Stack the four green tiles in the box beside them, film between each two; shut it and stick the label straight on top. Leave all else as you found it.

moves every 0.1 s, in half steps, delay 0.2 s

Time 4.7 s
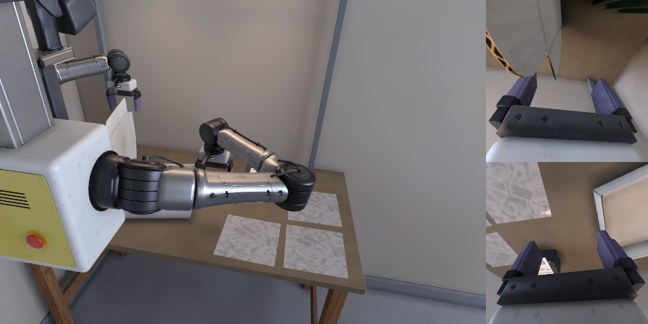C531 R488654477500600500401500516094e544616418 L396620543501600500401501516094e327586500

hold
R500498500 L500498500
R500492500e500492500 L500492500e500492500
R500482500e500480500 L500482500e500482500
R500472500e500470500 L500472500e500472500
R500464500e500466500 L500464500e500464500
R500456500e500460500 L500456500e500458500
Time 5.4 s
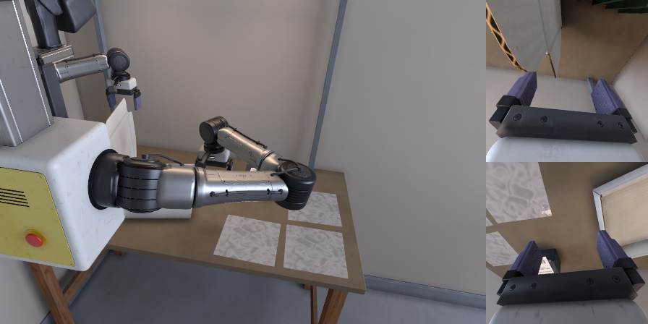C531 R488652477500600500401500516094e544615418 L396618543501600500401501516094e327584500

R500450500e500454500 L500450500e500454500
R500446500e501452502 L500446500e502450499
R500458500e501460502 L500458500e500458500
R500466500e500466500 L500466500e500466500
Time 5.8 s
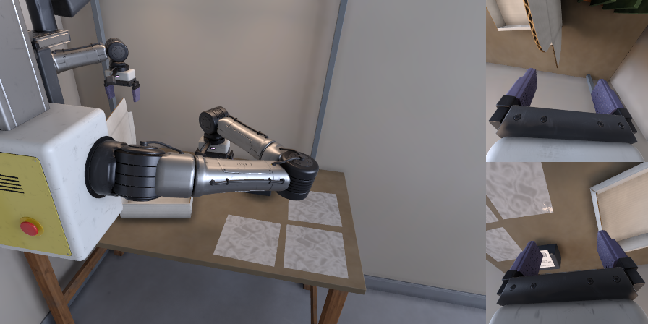C531 R488643477500600500401500516094e544606418 L396609543501600500401501516094e328576500

R500466500e500466500 L500466500e500466500
R500466500e500466500 L500464500e500466500
R500466500e500466500 L500466500e500466500
R500468500e500466500 L500468500e500466500
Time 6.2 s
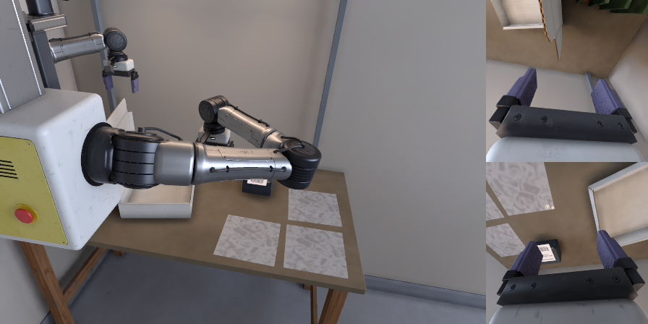C531 R488633477500600500401500516094e544596418 L396600543501600500401501516094e328566499

R500466500e500466500 L500466500e500466500
R500466500e500466500 L500466500e500466500
R500468500e500466500 L500468500e500466500
R500466500e500466500 L500466500e500466500
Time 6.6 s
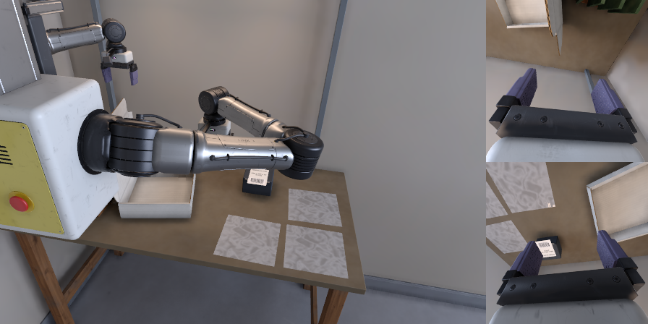C531 R488626477500600500401500516094e544589418 L396592543501600500401501516094e328558499

R500466500e500466500 L500466500e500466500
R500468500e500466500 L500466500e500468500
R500470500e500470500 L500470500e500470500
R500468500e500470500 L500470500e500470500
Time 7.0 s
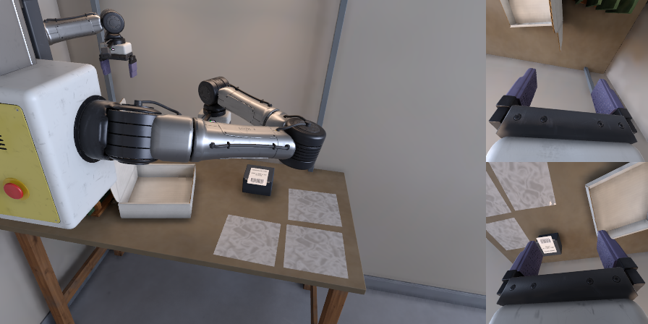C531 R488619477500600500401500516094e544582418 L396585543501600500401501516094e328551499

R500468500e500470500 L500470500e500468500
R500470500e500470500 L500468500e500468500
R500470500e500470500 L500470500e500470500
R500470500e500470500 L500470500e500470500
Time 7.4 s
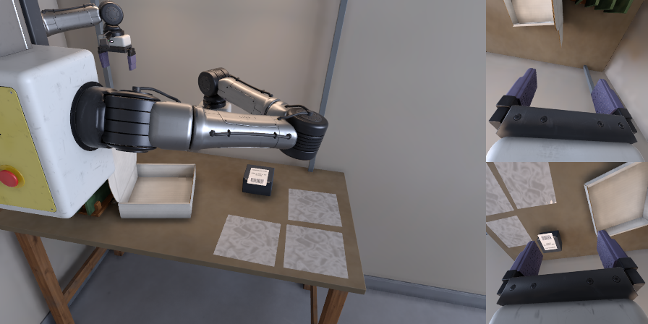C531 R488613477500600500401500516094e544577418 L396580543501600500401501516094e328546499

R500468500e500468500 L500468500e500470500
R500470500e500468500 L500468500e500468500
R500468500e500468500 L500468500e500468500
R500470500e500470500 L500470500e500470500
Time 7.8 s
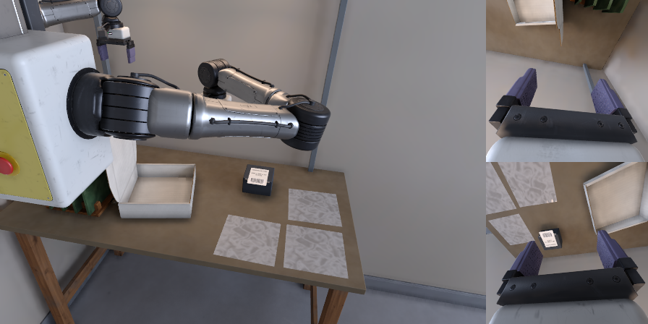C531 R488607477500600500401500516094e544570418 L396573543501600500401501516094e328540499

R500470500e500470500 L500470500e500470500
R500470500e500470500 L500470500e500470500
R500470500e500470500 L500470500e500470500
R500472500e500470500 L500472500e500470500
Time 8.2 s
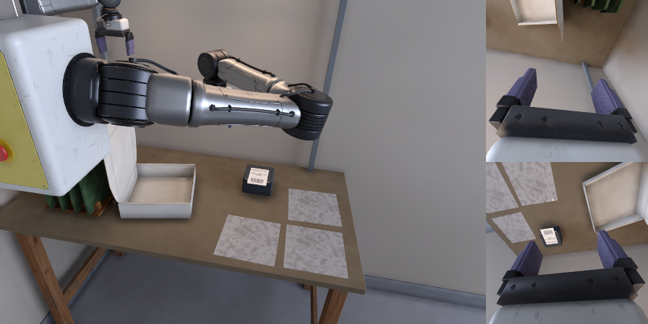C531 R488600477500600500401500516094e544564418 L396566543501600500401501516094e328533499

R500472500e500470500 L500472500e500470500
R500470500e500470500 L500470500e500470500
R500470500e500470500 L500470500e500470500
R500470500e500470500 L500470500e500470500
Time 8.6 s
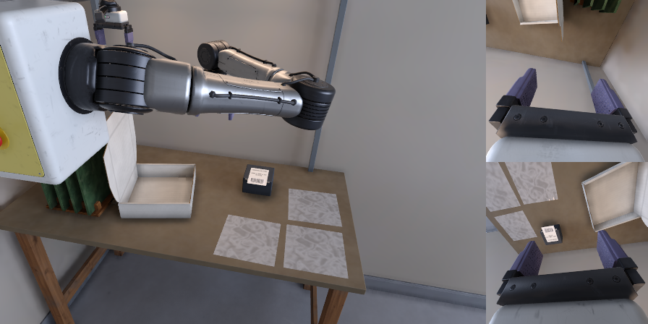C531 R488593477500600500401500516094e544556418 L396560543501600500401501516094e328525499

R500472500e500472500 L500472500e499472503
R500478500e499470498 L500478500e498472501
R500488500 L500488500
hold
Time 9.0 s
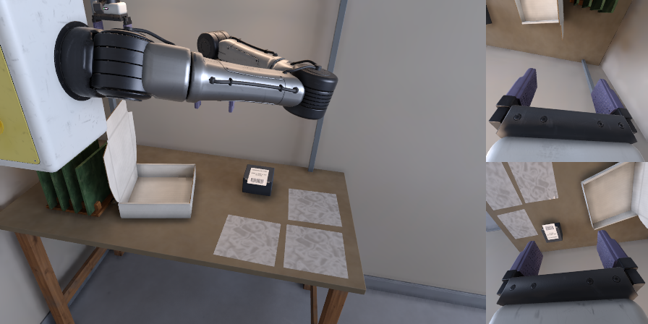C531 R488587477500600500401500516094e544550418 L396553543501600500401501516094e327519500

hold
hold
hold
hold
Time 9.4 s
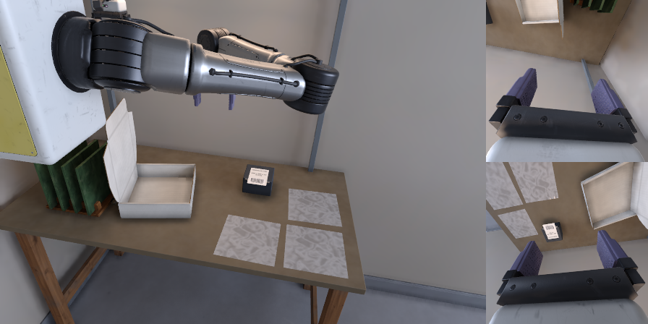C531 R488587477500600500401500516094e544549418 L396553543501600500401501516094e327519500

L500500500 B503500500
B515500500
B531500499
B545499499
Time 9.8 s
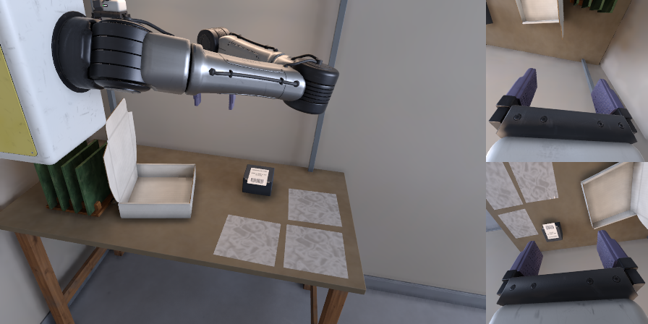C531 R488587477500600500401500516094e544549420 L396553544501600500401501516094e328519502

B551499499
B549500499
B539500499
B523499500
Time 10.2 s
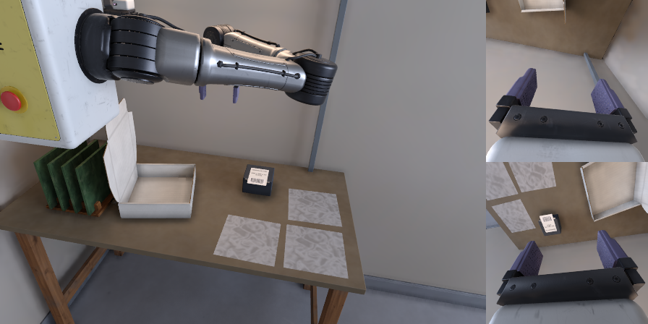C531 R492586496500600500401500517094e548549439 L400553563501600500401501517094e332519521

hold
hold
hold
hold
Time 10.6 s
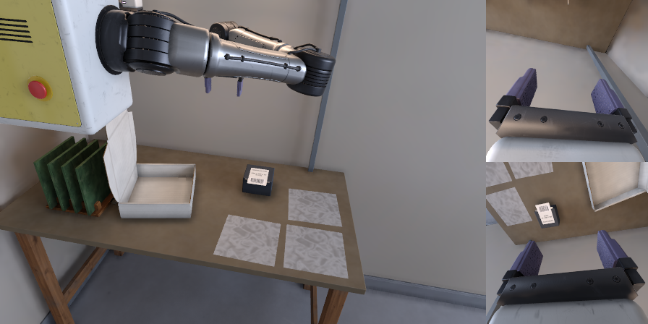C531 R494586505500600500401500517094e549549445 L401552572501600500401501517094e333519528

hold
hold
E501501
E516506
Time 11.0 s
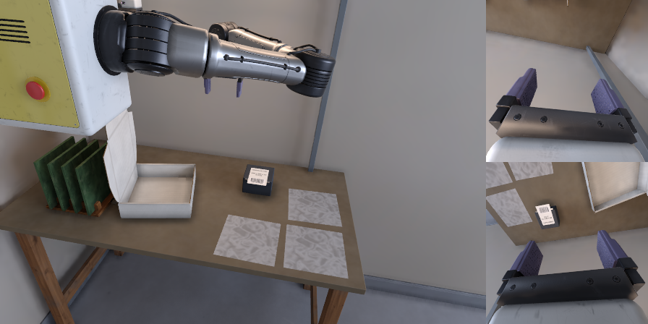C531 R493586503500600500401500517094e549549444 L401553570501600500401501517094e333519527

E542517
E567526
E574530
E558523
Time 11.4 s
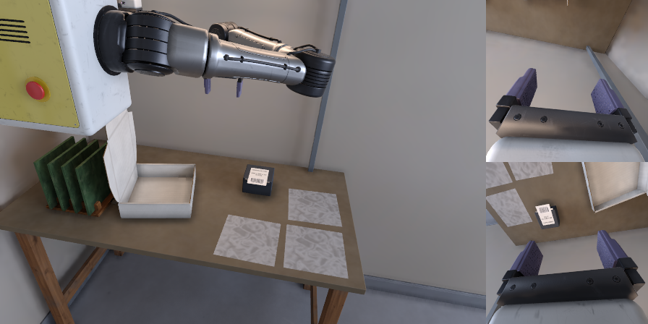C531 R493586503500600500401500517094e549549444 L401553571501600500401501517094e333519527

hold
hold
hold
hold
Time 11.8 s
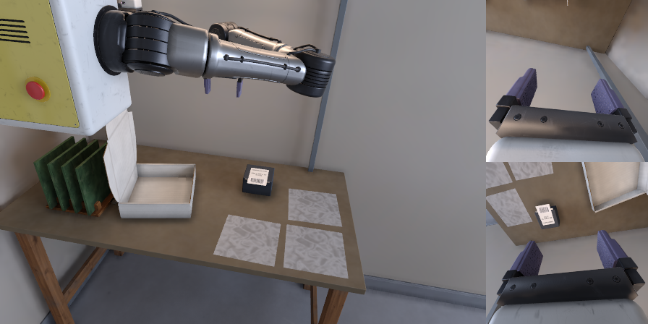C531 R493586504500600500401500517094e549549444 L401553571501600500401501517094e333519527

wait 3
L500502500
L498510498
L497524496502502500500e494522503
L495540497504504501500e488538502
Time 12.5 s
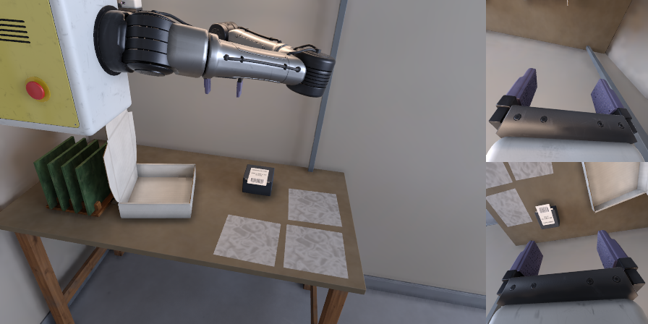C531 R493586504500600500401500517094e549549444 L401553571501600500401501517094e332519527

L493554493506506501500e482550501
L490562491508506499500e476564500
L488572488510506498500e471576495
L486576486514506498500e468580491
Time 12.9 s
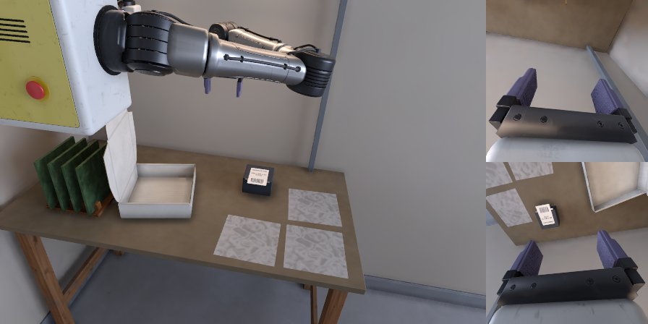C531 R493586504500600500401500517094e549549444 L400562569500600503402500520094e329529527

L483578483516506497500e463588484
L479574481517504495500e458590477
L476574478519504495500e457590471
L472568476521502494500e455592463
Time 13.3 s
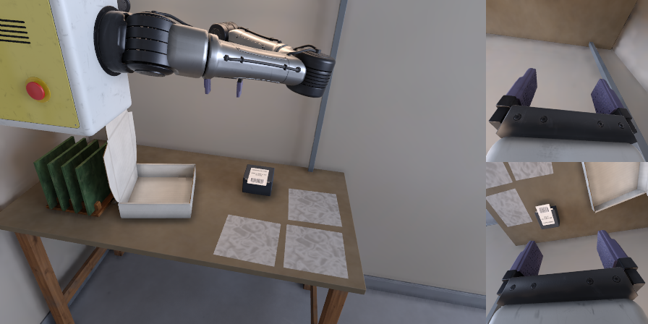C531 R493586504500600500401500517094e549549444 L396578566502599513403499524094e321547524

L469558475523500492500e454588457
L465548475525498492500e455584451
L463540474525496494500e457576448
L463532474523496494500e459566448
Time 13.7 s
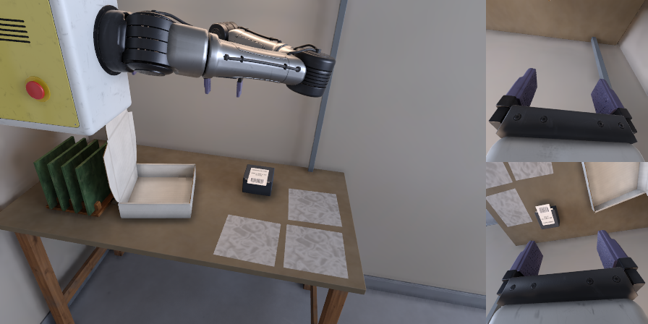C531 R493586504500600500401500517094e549549444 L390591561508595529403500524094e312566515

L463524476523494494500e461556448
L498496502500500500500
hold
hold
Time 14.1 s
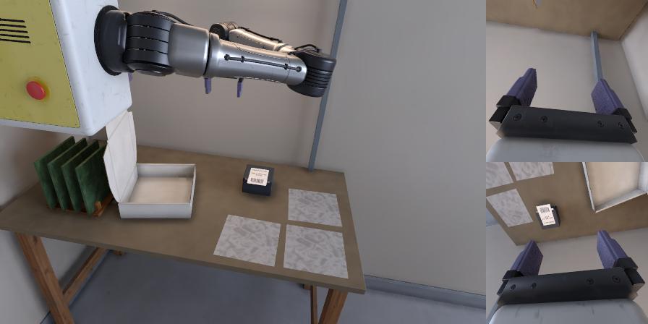C531 R494586503500600500401500517094e549549444 L386595558509592538403500523094e308572511

hold
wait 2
Le512528490
Le529558479
L502502500500500500500e540572473
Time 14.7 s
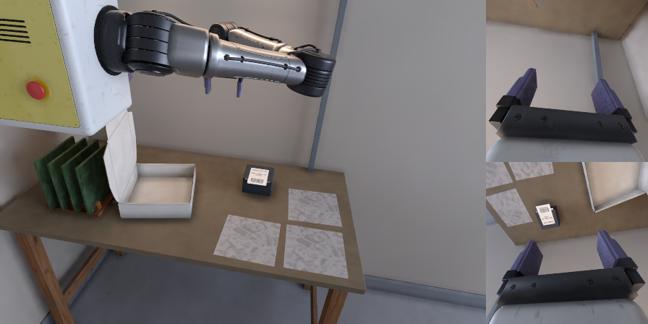C531 R493586504500600500401500517094e549549444 L386595558510592539403500523094e309574510

Le546570472
Le552568469
Le557564468
L502500500e561560467
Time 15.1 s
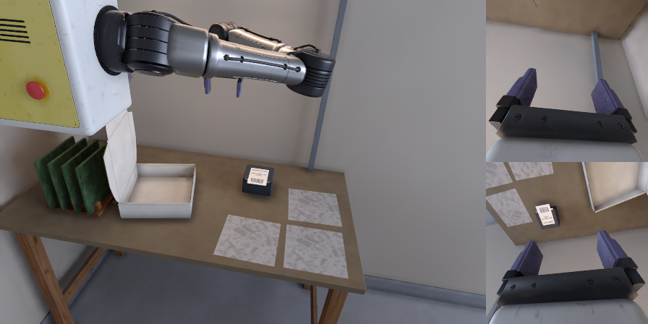C531 R493586504500600500401500517094e549549444 L386595558510592538403501523094e315585506

Le566554469
Le570550468
L500500500e574544467
Le566534471
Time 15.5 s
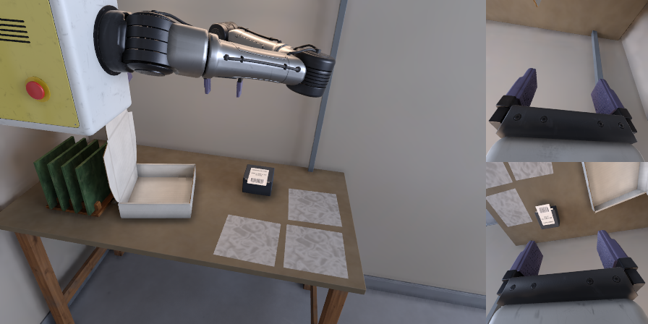C531 R493586504500600500401500517094e549549444 L386595558510592538403501523094e332600497

hold
hold
hold
hold
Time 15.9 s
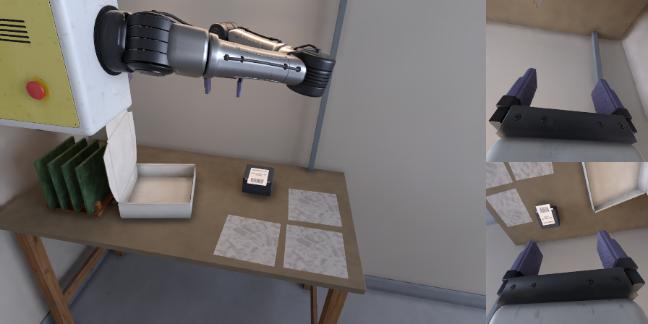C531 R493586504500600500401500517094e549549444 L386595558510592538403501523094e340605493

hold
R494512501 L498502498504500499500
R490530500500498500460 L493506495510498498460
R482556499500496500460 L486516488520496497460
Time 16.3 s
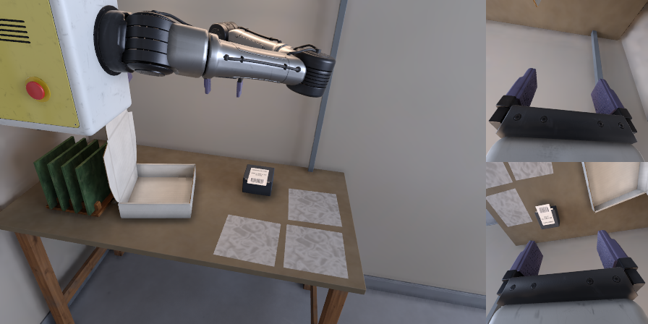C531 R493587504500600500401500517094e549549445 L386595558510591539403500523094e340605493

R475576498500494500460 L481522485528496495460
R467590499500492500500 L477524484532496495500
R465596500500492500460 L477524482534496494460
R465598500500492500460 L480528477531496493460
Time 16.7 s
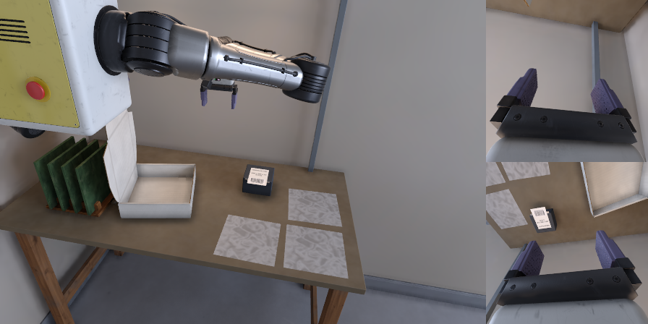C531 R489599503500600500401500513085e547554446 L383599556511584553402499521088e335609487

R467598499500492500460 L481532469523498494462
R467598499500492500500 L485538458514498498500
R466598502502494500500e474544515 L489544449504498499500
R466598502502494500500 L495554434490498502500
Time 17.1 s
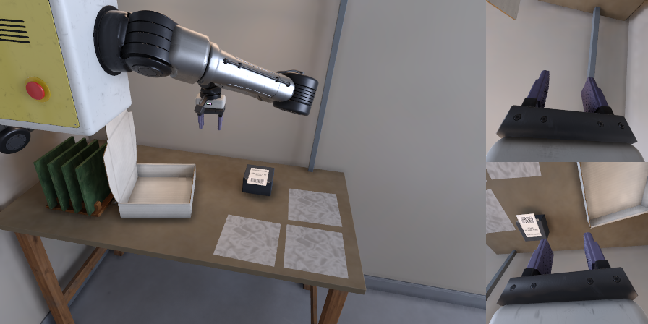C531 R482620504500600499400500507049e543564449 L379605550512572569402500518052e326615472

R467598499500492502500 L497562423480498503500
R467598499500492502500 L498564417474500504500
R467596499500492500500 L500566415470500505500
R465596500500492500500 L502566416470500505500
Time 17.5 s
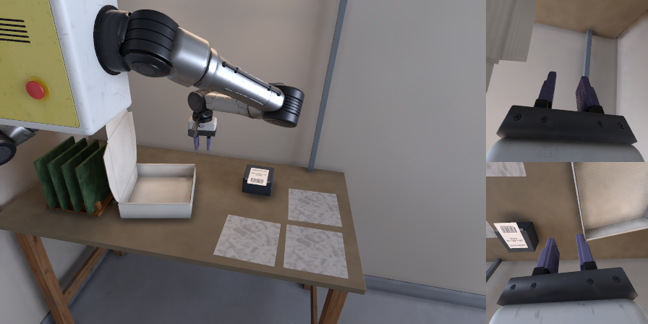C531 R474644504500600500400500501032e534577452 L378618534510579561401500517036e321620455

R468594501502492500500 L503562420472500505500
R472584501502494500500 L501552433476500504500
R476570500500496500500e465532512 L499538447480500503500
R484548501500496500500e475520510 L501524469488500502500
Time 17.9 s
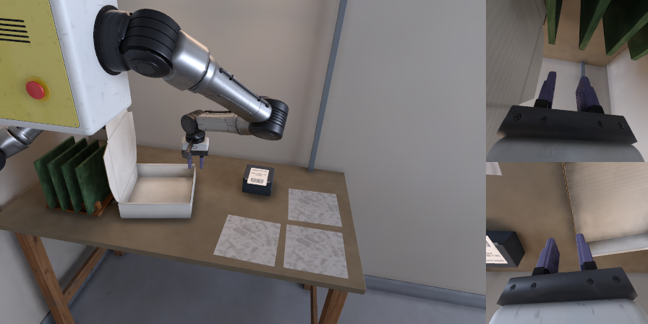C531 R467664503500600500400500496032e525588454 L378631517507589544401500517036e321621444

R492530501e485512505 L502512486494500501500
R496514501
hold
L500500500
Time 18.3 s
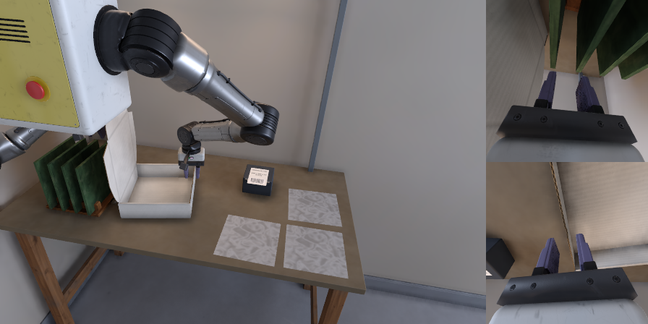C531 R465671504500600500400500494032e521591456 L378634512506592539401500517036e321622441

hold
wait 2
R500512500
R500526500
R500548500
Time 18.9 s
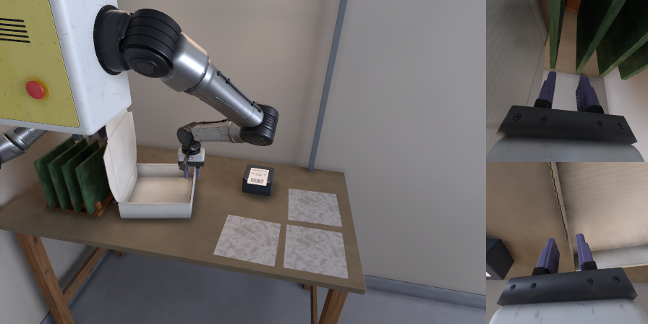C531 R465671504500600500400500494032e521591456 L378634512506592539401500517036e321622441

R500562500500500500468
R500560500
R500546500
R500524500
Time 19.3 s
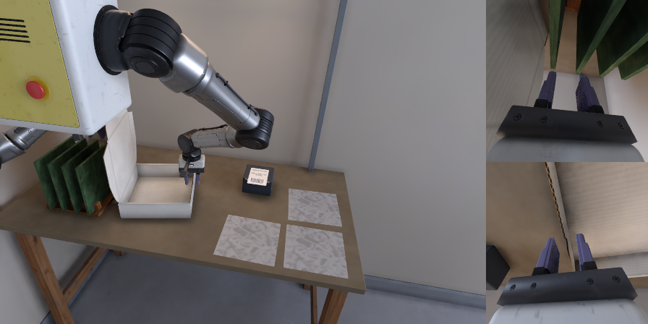C531 R465682504500600499400500494032e516596456 L378634512506592539401499517036e321622441

hold
R500500500
hold
hold
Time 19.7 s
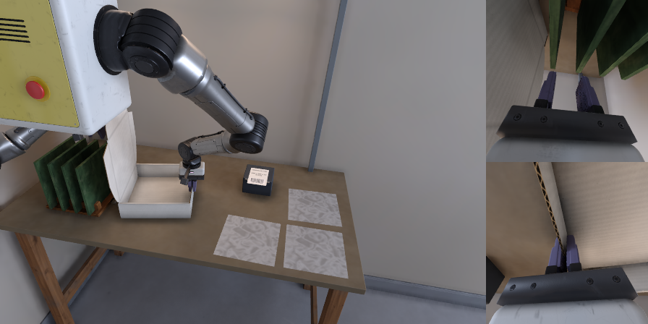C531 R465687504500600500400500494003e515597455 L378634512506592539401500517036e321622441

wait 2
R502500500
R509498492500508500500
R517496483500518500500
R531492466500534500500
R539490455500548500500e539492455
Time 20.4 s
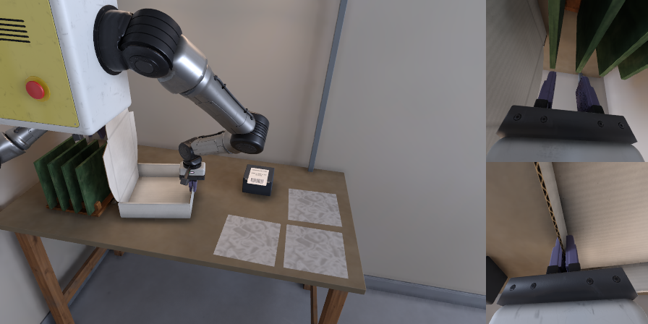C531 R466686502500600500400500500003e516597454 L378634512506592539401500517036e321622441

R532492450500558502500e536494449
R520496452500560502500e526500449
R503498455500560502500e512508453
R491500459500560500500e505512457
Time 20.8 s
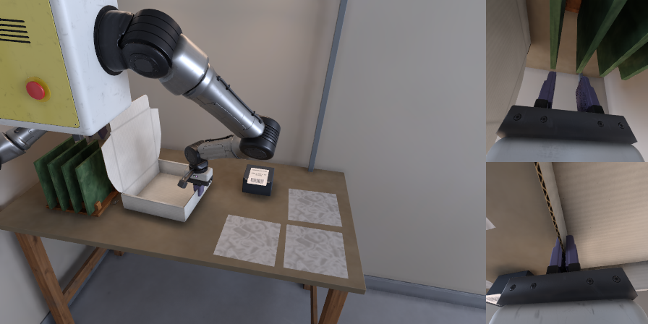C531 R473685492500600500408500539003e523597443 L378634512506592539401500517036e321622441

R478500463500560500500e494518463
R468500469500560500500e486524468 L500500498
R453500475502560500500e475530474 L501500484
R442500483502560500500 L504500465498500500500
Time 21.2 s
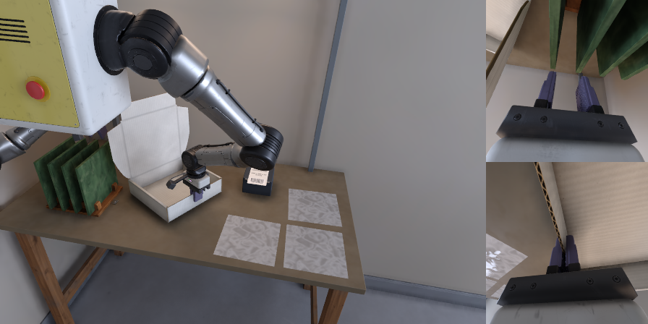C531 R470685485500600499430500572003e523599437 L378634512506592539401500517036e321622441

R432500491500560500500 L509500434494500501500
R425500498500560502500 L511504411494500501500
R416502506502558500500 L513516409494502501500
R407504512502556500500e419544503 L509532423
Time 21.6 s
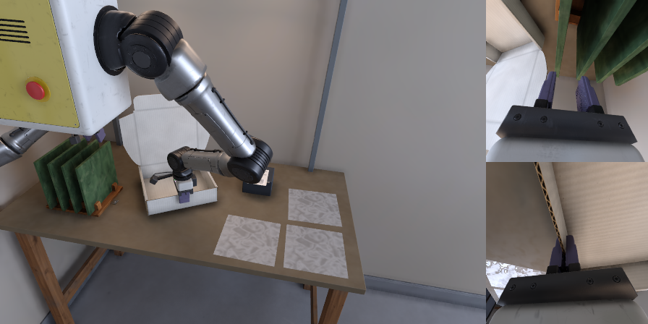C531 R455685482500600499474501597003e512609432 L380635500506593536401500517036e320622433

R402506521500554500500e413542511 L505552459498500500500
R411508523500548500527e413536513 L502564486498500498464
R442506516502530500500 L500558500
R473504507500512500500 L500542500
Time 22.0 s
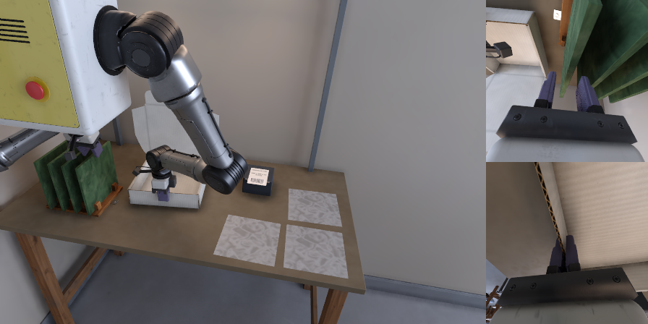C531 R436686486500600500514500599003e494618433 L381644489506594534402500518036e318620422

R496500501500502500500 L502524500500500500500
R500500502
hold
R500500500500500500500
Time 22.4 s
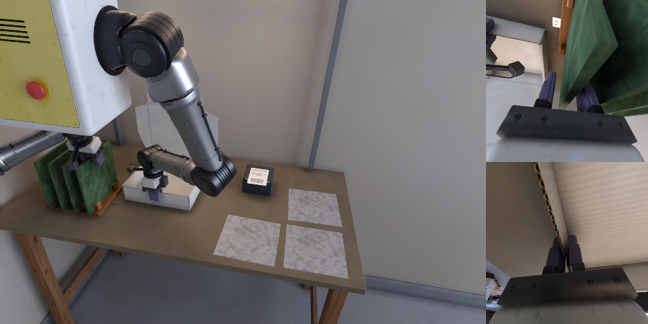C531 R433687487500600500520500598020e491619433 L381650489506594534402500518032e317620421

hold
R502498500
R500488500
R500474500 L502498500
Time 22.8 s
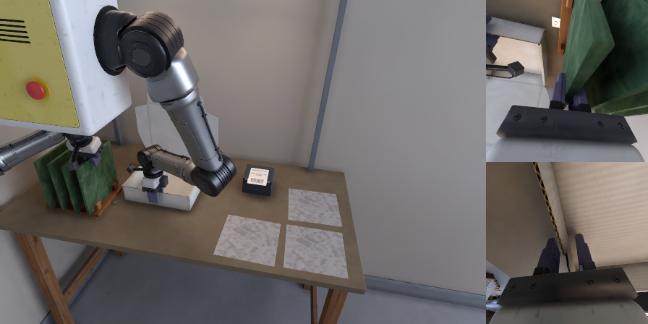C531 R432686487500600500520500598030e491619433 L381650489506594534402500518010e317620421

R500456500 L502488500
R500446500 L500474500
R500454502 L500448502
R498470502e509494507 L501428504
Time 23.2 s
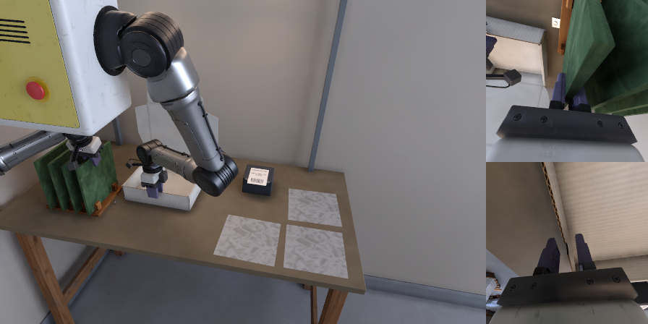C531 R433678486500600500520500598030e493618433 L381649489506594533402500518010e317620422

R500486502 L500416502
R500496500 L500426500
L500454500
hold
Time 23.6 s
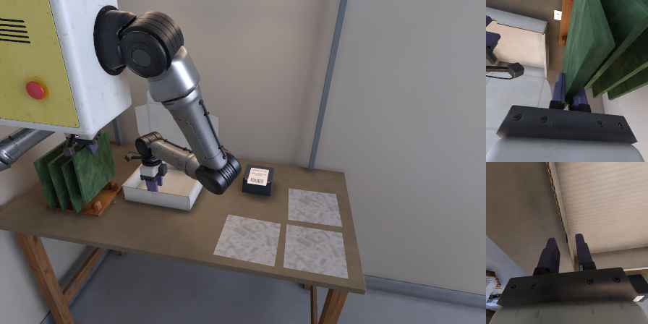C531 R433674487500600500520500598030e494618434 L381634489506594533402500518010e320621425

R500500500
hold
hold
hold
L500486500
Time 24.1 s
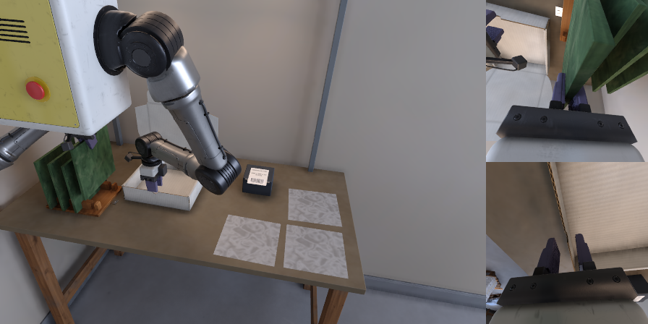C531 R433674486500600500520500598030e494618434 L381633489506594533402500518010e321621425

L500478500
hold
hold
L500494500
hold
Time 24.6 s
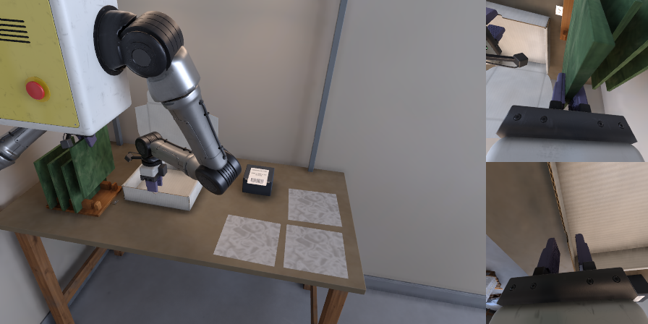C531 R433674486500600500520500598030e494618434 L381631489506594533402500518010e322622426

R502500500 L502494502
R513500494500498500500 L511494506502504502500
R530502485500494500526 L524496512504512501500
R558502470500488500500 L542496521506522501500
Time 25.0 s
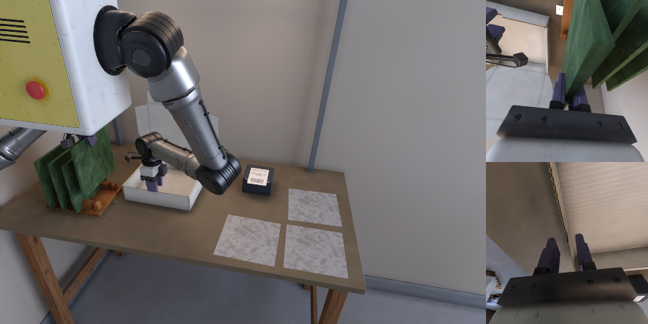C531 R433674486500600500519500598030e494618433 L381631489506594533402500518010e322622426

R578502456500482500500e577470463 L553496528507530503500e515506554
R593502448500480500500e590458456 L553496528507534505500
R598504445500478500500e589450452 L547496525507538505500
R598504445500478500500e585446453 L542496521509538505500
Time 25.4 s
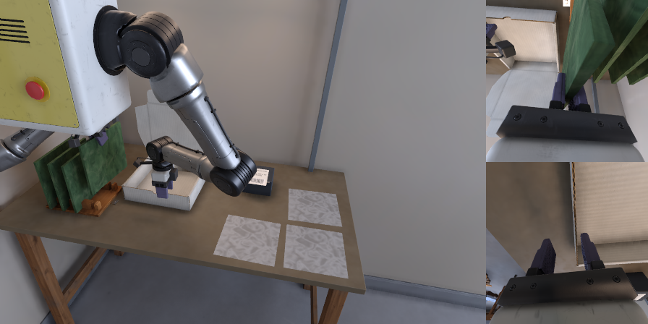C531 R448674477500600500508500600054e509612426 L392631495511593536408496538010e325623437

R596504443500478500500e581440454 L542494521509538505500
R598502445500478500500e576434457 L544494523509536507500
R598502445500478500500e570430460 L544494523509536505500
R598504445500480500500e565428463 L544496521509538505500
